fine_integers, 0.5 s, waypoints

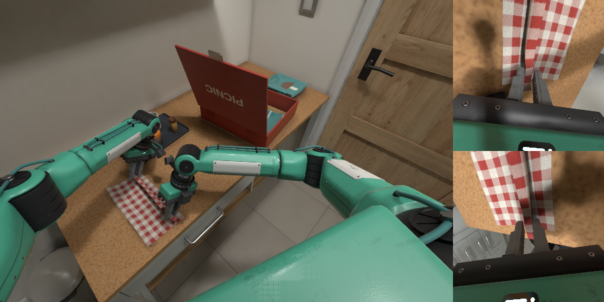R 479 6 40, -18 46 -87, 33 -80 -49, 14. L 682 90 41, -19 46 -87, -32 81 50, 14. Base. Head -24 48. Camera 129 -34 681, 61 -27 -75, -41 -91 0
47924,615,3979,-25812,-5043,1215,1417,68219,9029,4134,5538,-28836,-7702,1418,0,0,0,-4180,8395

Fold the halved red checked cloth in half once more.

48320,119,4975,-25717,-5014,1220,3011,68435,8667,5202,5549,-28855,-7773,3012,-1,-4,-5,-4174,8415
